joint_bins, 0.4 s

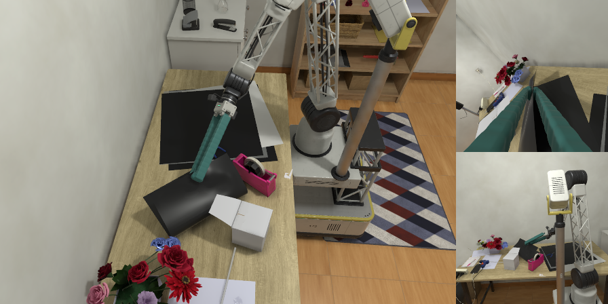R joints -17 8 146 112 48 73, 597 456 150, 33 82 -48, 52 -58 -63, 1. Torso joints 211. Camera 415 1228 1206, 5 -65 -76, -100 -7 0

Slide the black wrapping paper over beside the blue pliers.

128 128 128 128 128 128 0 128
